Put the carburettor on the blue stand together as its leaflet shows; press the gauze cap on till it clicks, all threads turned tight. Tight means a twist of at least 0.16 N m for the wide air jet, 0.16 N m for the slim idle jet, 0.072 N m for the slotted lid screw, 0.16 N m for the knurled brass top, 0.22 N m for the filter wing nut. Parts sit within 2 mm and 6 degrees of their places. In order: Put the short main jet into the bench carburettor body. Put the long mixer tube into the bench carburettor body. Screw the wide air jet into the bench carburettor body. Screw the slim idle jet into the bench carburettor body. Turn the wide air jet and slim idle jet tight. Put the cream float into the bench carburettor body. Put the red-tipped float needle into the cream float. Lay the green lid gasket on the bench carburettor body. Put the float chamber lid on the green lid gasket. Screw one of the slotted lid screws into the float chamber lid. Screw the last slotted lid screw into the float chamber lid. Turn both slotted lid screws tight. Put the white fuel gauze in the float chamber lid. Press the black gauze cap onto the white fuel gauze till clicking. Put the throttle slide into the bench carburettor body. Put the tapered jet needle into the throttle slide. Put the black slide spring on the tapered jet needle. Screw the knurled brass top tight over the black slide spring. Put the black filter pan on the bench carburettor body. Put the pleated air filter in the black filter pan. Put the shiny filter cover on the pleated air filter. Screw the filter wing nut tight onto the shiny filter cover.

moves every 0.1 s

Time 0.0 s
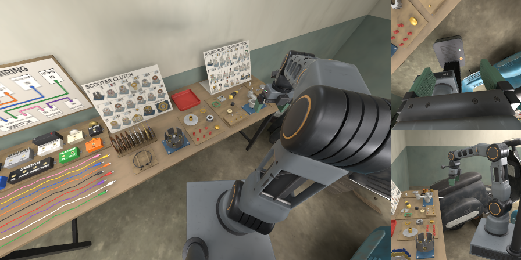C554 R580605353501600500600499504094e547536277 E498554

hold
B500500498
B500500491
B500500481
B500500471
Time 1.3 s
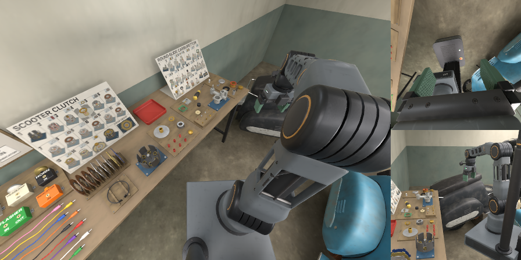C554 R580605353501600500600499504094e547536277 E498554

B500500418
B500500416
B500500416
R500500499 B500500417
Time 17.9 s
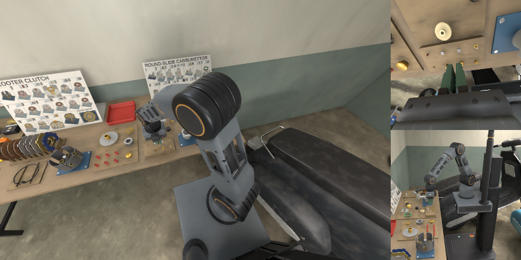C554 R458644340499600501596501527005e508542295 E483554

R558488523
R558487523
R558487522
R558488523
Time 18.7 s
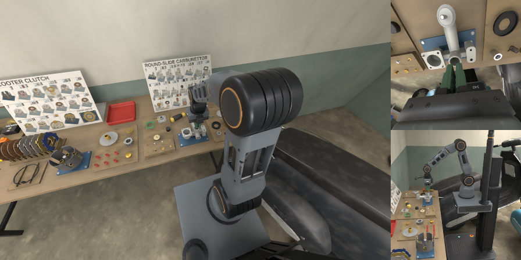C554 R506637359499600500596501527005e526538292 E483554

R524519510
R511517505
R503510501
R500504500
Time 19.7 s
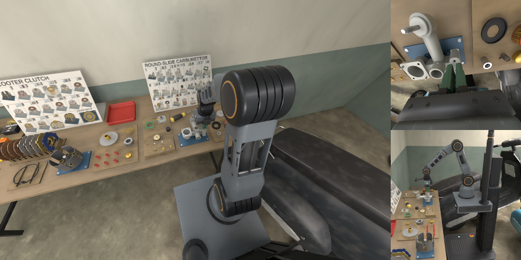C554 R513644361500600501596500527005e526539298 E483554

R500502499
R500503499
R500504499499501501500
R500504499
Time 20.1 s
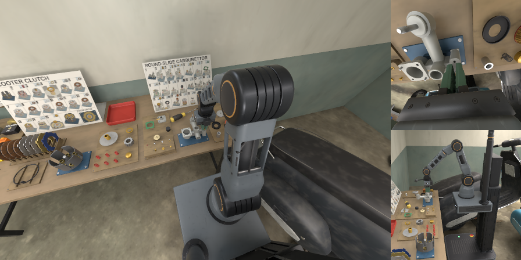C554 R513645361499600500596501526005e526540298 E483554

R501503500500500500500
R501503500
R500503500
R500503500
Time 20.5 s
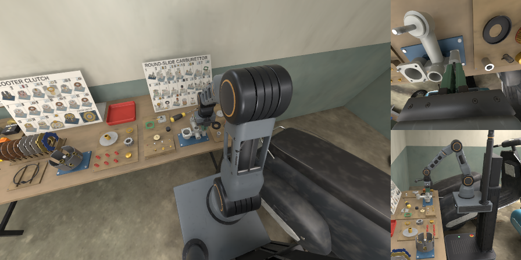C554 R513646361499600500596501527005e526540299 E483554

R500503500
R500502500
R500502500
hold
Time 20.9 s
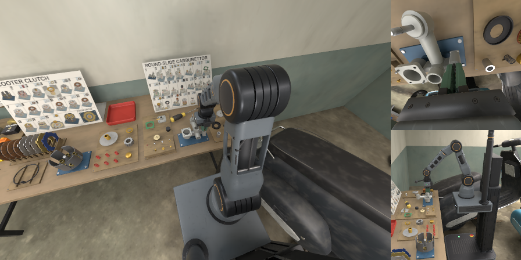C554 R513647361499600500596501527005e526540300 E483554

hold
hold
R500499500500500500510
hold
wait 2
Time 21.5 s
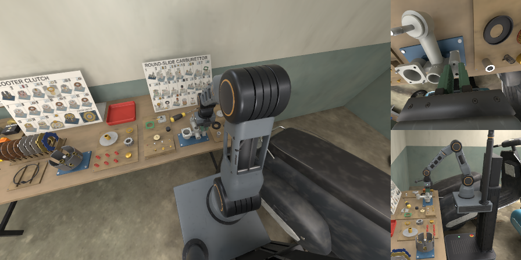C554 R513647361499600500596501527015e526540300 E483554

hold
hold
R500498500
R500493500
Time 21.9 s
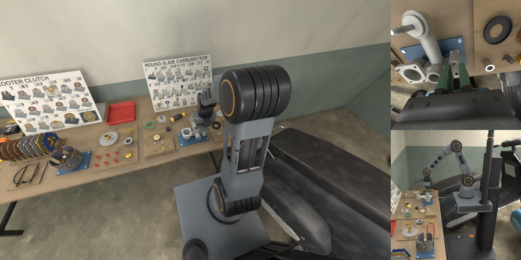C554 R513647361499600500596501527015e526540299 E483554

R500488500
R498485499500500499503
R488484495
R472483489
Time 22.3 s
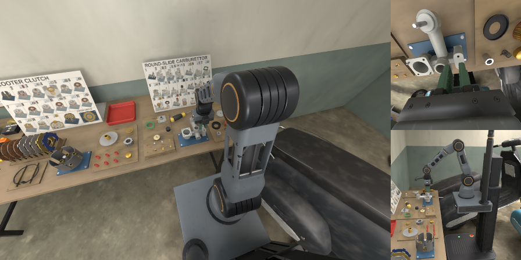C554 R509640359500600500596500527018e526539295 E483554

R457487483
R447496479
R442504476
R441509476
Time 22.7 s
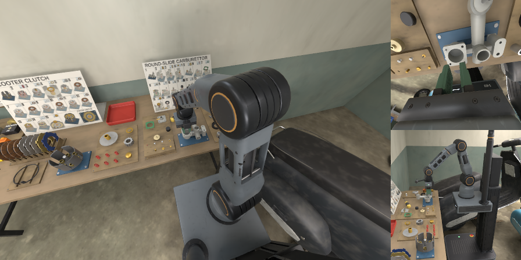C554 R486639350501600500596499527018e521538292 E483554

R441511476
R441511477
R441511477
R443511477
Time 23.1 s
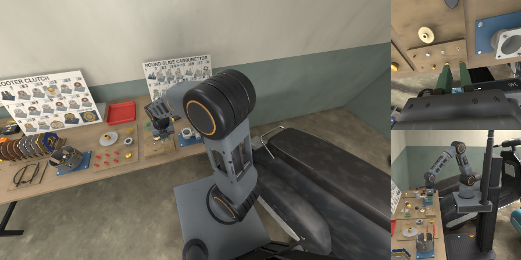C554 R461643341501600500596499527018e511541294 E483554

R451513480
R465516486
R480516492
R492512497
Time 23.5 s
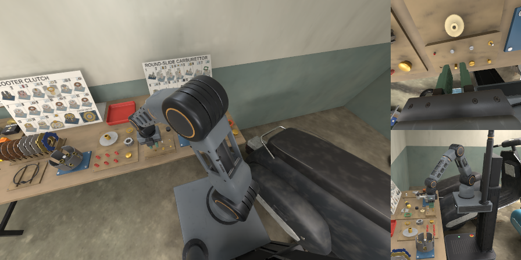C554 R449649335500600500596500527018e501545295 E483554

R498507499
hold
hold
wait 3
R500503500
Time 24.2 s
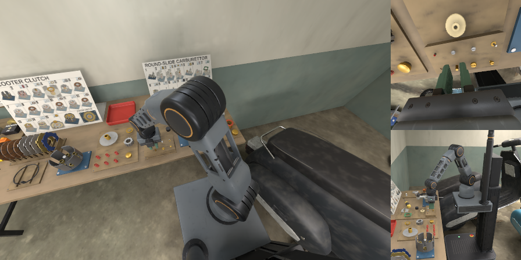C554 R448650335500600500596500527018e500546296 E483554

R500506500
R500510500
R500512500501499500500
R501510500
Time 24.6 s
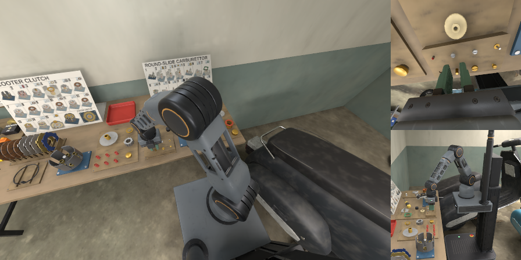C554 R448654335500600501596500527018e498547297 E483554

R500506500500500500500
R500503500
hold
hold
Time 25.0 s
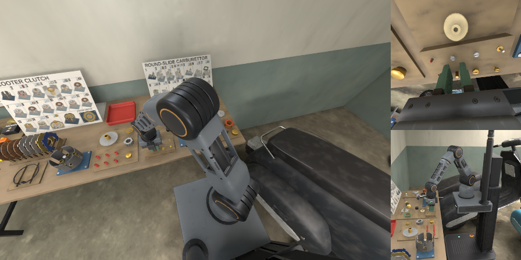C554 R448656335500600501596500527018e497548298 E483554

R500500500500500500481
hold
hold
hold
hold
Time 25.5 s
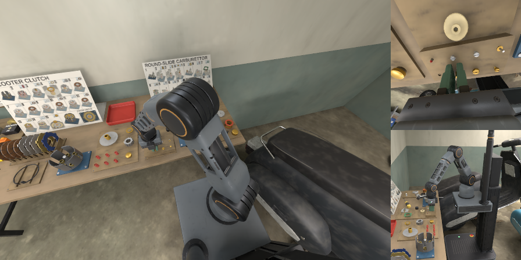C554 R448656335500600501596500527006e497548298 E483554

hold
hold
hold
R501494500
R501488500
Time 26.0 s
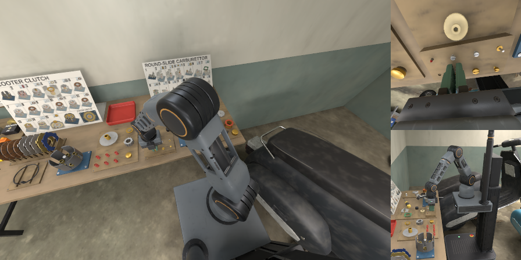C554 R449655335500600501596500527005e498547298 E483554

R503485501
R507484503
R522482509
R538479515
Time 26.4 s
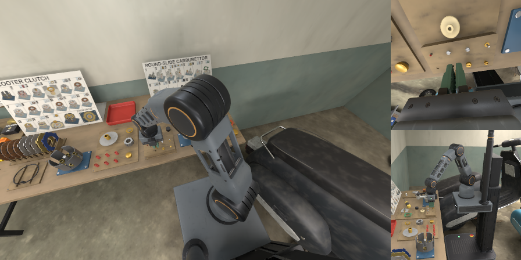C554 R453648337500600501596500527005e504544295 E483554

R550480520
R555481522
R557482524
R558482524
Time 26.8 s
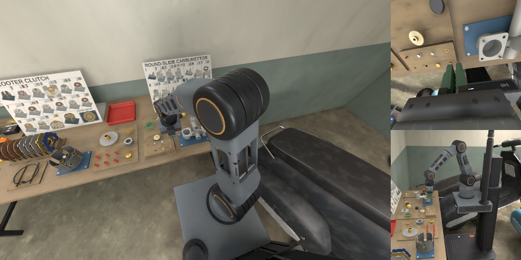C554 R475640346499600500596500527005e517539292 E483554

R559484524
R559487523
R558492524
R554500522
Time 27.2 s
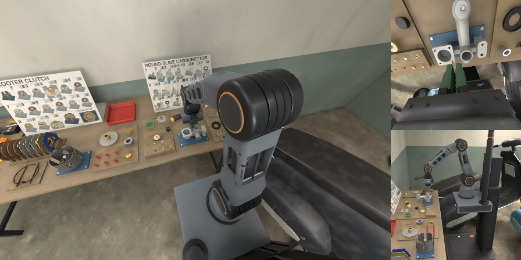C554 R500634356500600500596500527005e525537290 E483554

R541511517
R526519511
R513518505
R504511502
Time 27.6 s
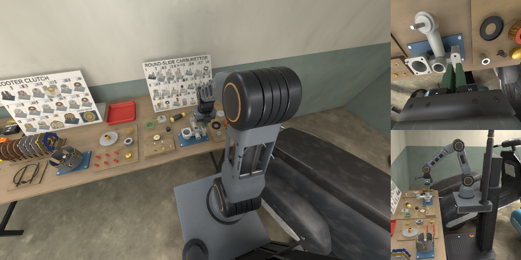C554 R513640361500600500596500527005e527538295 E483554

R500505500
hold
R500500500
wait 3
R500501500
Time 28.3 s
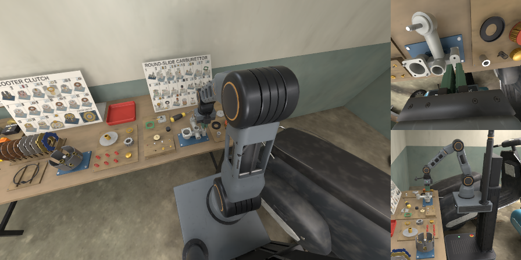C554 R513641361500600500596499527005e527539296 E483554

R500502500
R500503500
R500504500499500500500
R500504500
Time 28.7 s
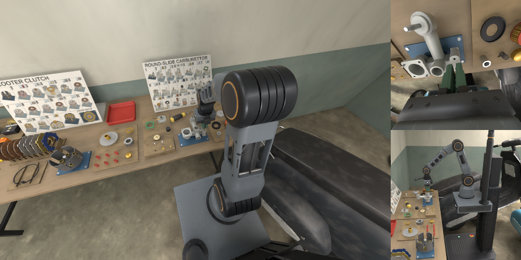C554 R513642361500600500596500527005e526539297 E483554

R500504500
R500503500
R500503500
R500504500
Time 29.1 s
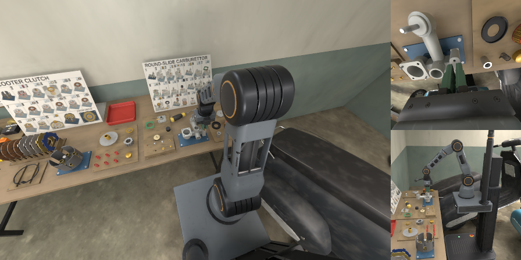C554 R513644361500600500596500527005e526539298 E483554

R500505500
R500506500
R500506500
R500505500
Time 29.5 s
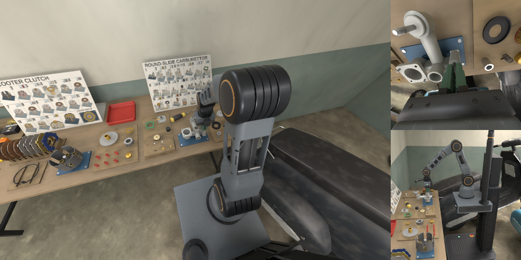C554 R513646361500600500596500527005e526540300 E483554

R500503500
R500502500
hold
hold
R500500500500500500510
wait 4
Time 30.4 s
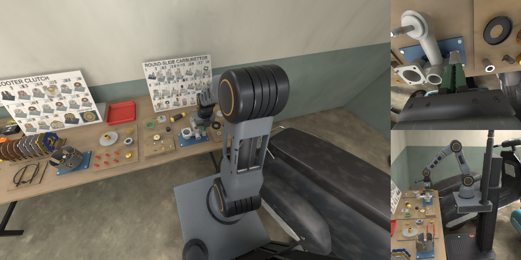C554 R512647361500600500596500527005e526540300 E483554

hold
hold
hold
R500499500
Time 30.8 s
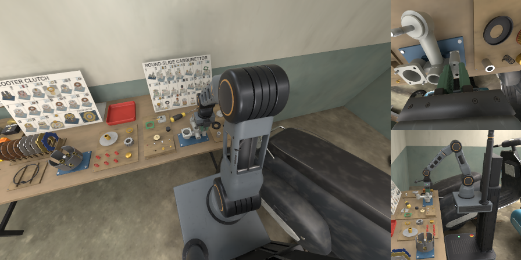C554 R512647361500600500596500527015e526540300 E483554

R500495500
R500490500
R500485500
R498483499501502501510
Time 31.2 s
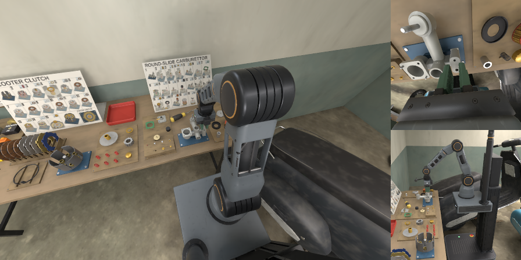C554 R512643361500600500596500527015e526539298 E483554

R485483493501511501500
R471485486500522500500
R459491480500531500500
R453498477500535500500
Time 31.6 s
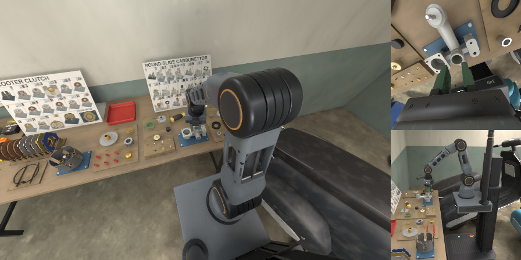C554 R499637354500600501600500492025e525538291 E483554

R451505476499537500500
R452510477499538500500
R452513477500538501500
R451515476500537501500
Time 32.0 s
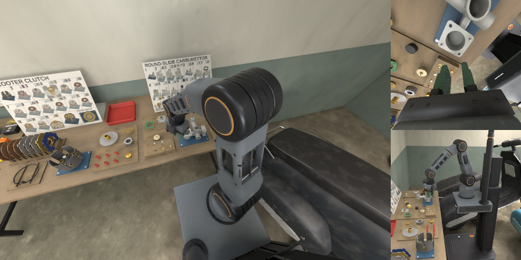C554 R478642344500600501580500440025e519538291 E483554

R451516477500537501500
R455516479500535500500
R467517484500526501500
R479517490500516501500
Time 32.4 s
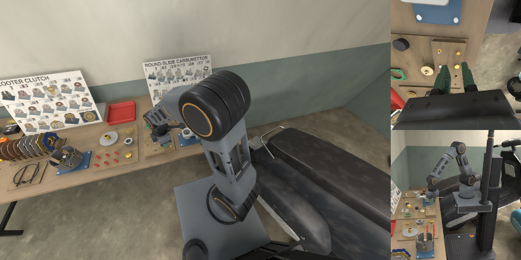C554 R462649336500600501547501412025e509541293 E483554

R490514495499508501500
R497509499
R500505500
hold
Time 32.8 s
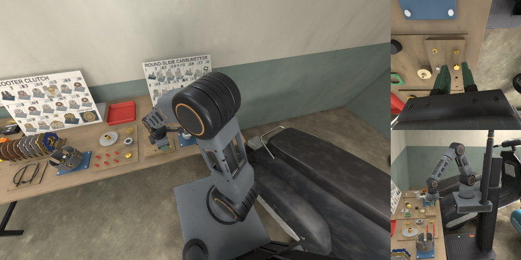C554 R460652336500600500543500410025e506543295 E483554

hold
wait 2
R500502500
R500505500
R500509500
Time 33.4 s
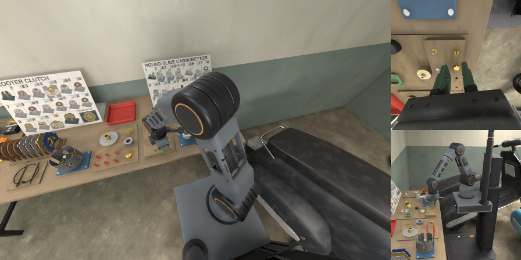C554 R460653336500600500544501410025e505543296 E483554

R500511500
R500509500
R500506500
hold
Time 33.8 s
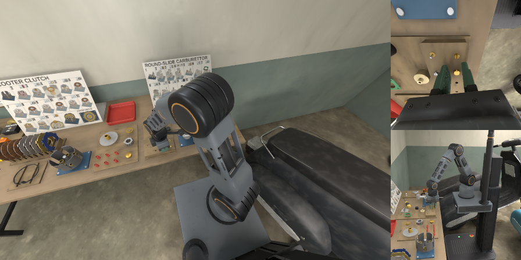C554 R460657336500600500544500410025e503545297 E483554

hold
R500500500501500500475
hold
hold
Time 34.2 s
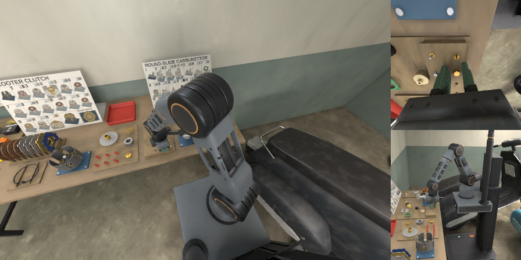C554 R460657336500600501544501410025e503545297 E483554

hold
hold
hold
hold
hold
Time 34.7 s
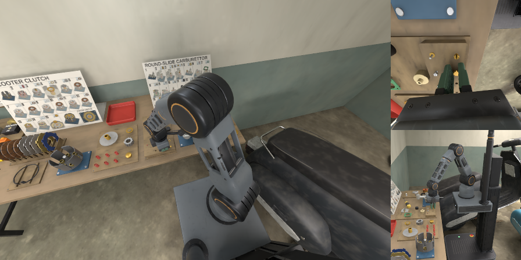C554 R460657336500600501544501410013e503545297 E483554

R500496500
R501492500
R502488501
R505485502499498499500
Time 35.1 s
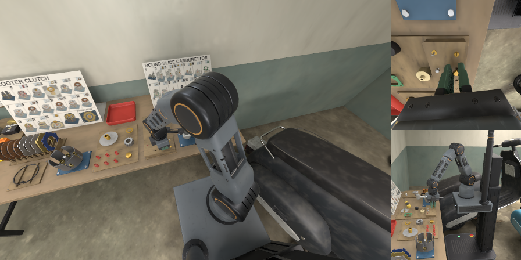C554 R461653336500600501544501410013e505544296 E483554

R516481507499491499500
R528477513500483500500
R539476518500477500500
R545477521500474500500
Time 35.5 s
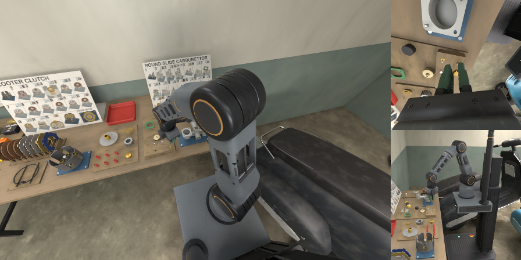C554 R474644342500600501566501425013e514540292 E483554

R549480522500473500500
R550483523500472499500
R550486523500471499500
R551489523500471499500
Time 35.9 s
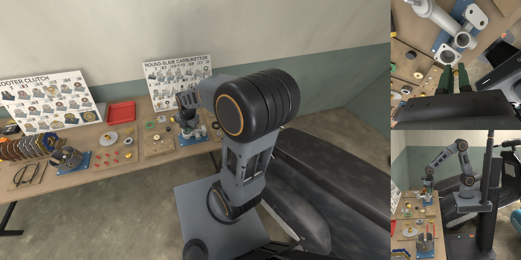C554 R495637351499600500591501459013e523537289 E483554

R551495523501472499500
R547502522501474499500
R534513516500481499500
R521520510500489499500
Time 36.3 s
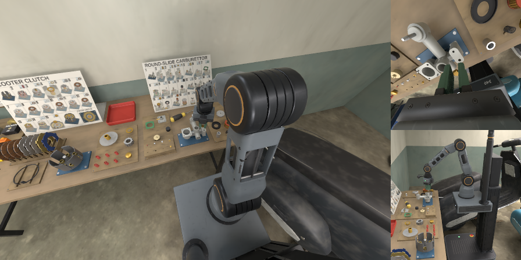C554 R512639359500600500599500490013e527538292 E483554

R509518505500495499500
R503510501500498500500
R500504500
hold
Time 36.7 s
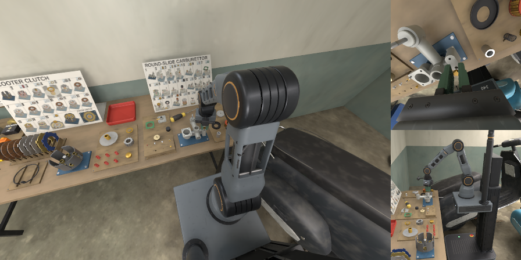C554 R513643360500600500600500493013e527539296 E483554

hold
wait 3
R500501500500500501500
R500503499
R500505499500500502500
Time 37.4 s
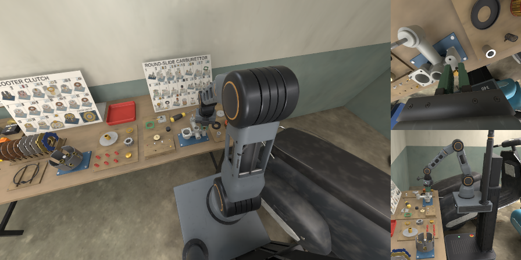C554 R513644360499600500600501493013e527539296 E483554

R500505500
R500504500
R500503500
R500503500
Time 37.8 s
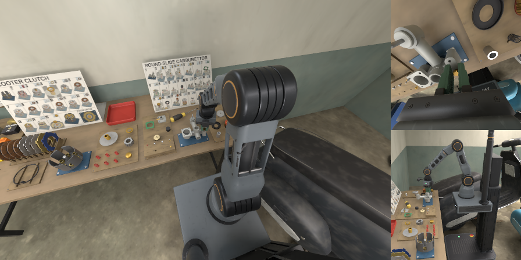C554 R513646359498600500600502493013e527539298 E483554

R500503500
R500502500
R500500500
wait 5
R500500500500500500510
hold
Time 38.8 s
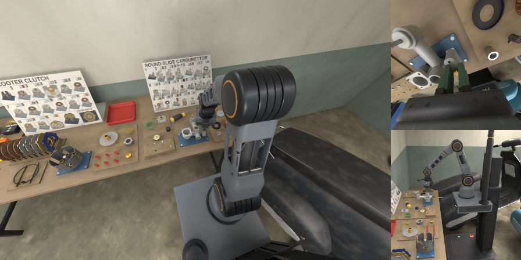C554 R513646359498600500600502493013e527539298 E483554

hold
hold
hold
R500495500
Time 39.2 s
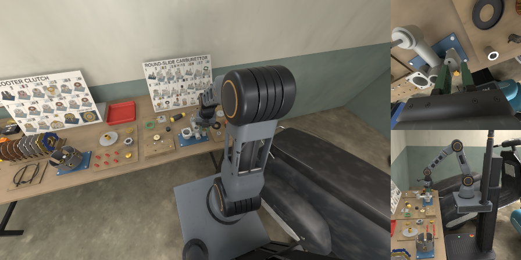C554 R513646359498600500600502493023e527539298 E483554

R500490500499500500497
R499487500500501499500
R497486499501503498500
R484485492501511498500
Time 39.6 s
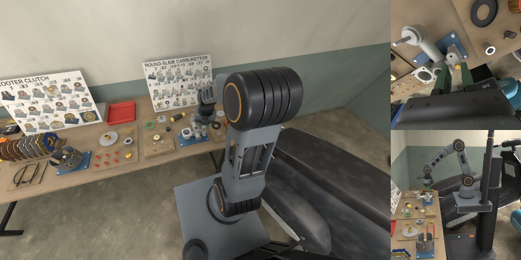C554 R512640359500600501599500489023e527538294 E483554

R470486485500521499500
R459493480499529500500
R453500477499533500500
R451507476500535500500
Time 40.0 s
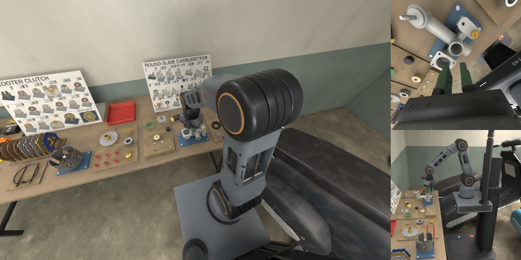C554 R494638350501600501585499448020e524537289 E483554

R451511476500536501500
R452516477500534501500
R456520478500531501500
R466522483500523501500
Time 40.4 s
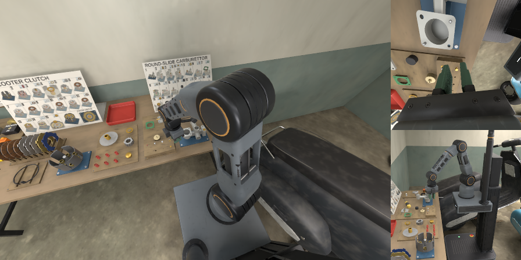C554 R475645341501600501552500415020e517539291 E483554

R479522490500515501500
R491517496
R497510498499502500500
R500504500
